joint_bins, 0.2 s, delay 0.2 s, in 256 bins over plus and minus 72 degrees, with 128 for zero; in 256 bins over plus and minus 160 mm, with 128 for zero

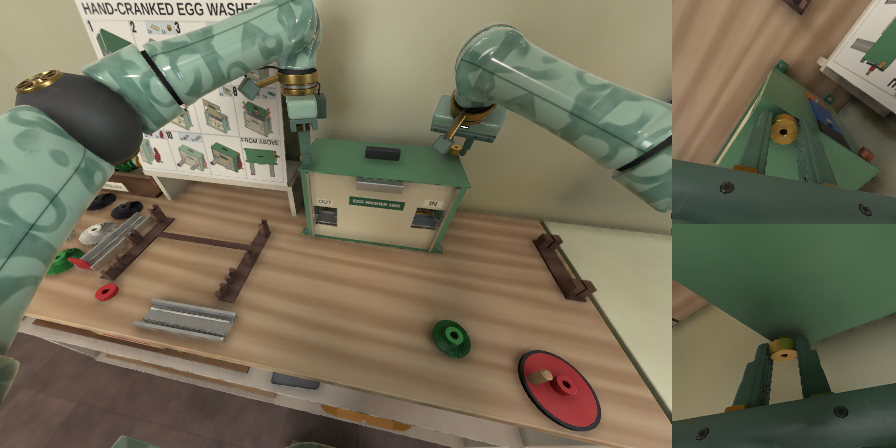R joints 108 20 -78 73 93 -112 104, 711 -156 224, 54 -19 -82, 33 94 0, 24. L joints 115 22 -84 65 143 -131 23, 618 161 222, -1 0 -100, 93 37 -1, 24. Torso joints 219. Base. Head 11 45. Camera 200 16 454, 69 13 -71, 19 -98 0

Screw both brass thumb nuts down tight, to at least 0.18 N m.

130 112 125 98 133 120 142 37 125 128 134 129 126 123 107 42 128 128 128 128 128 128
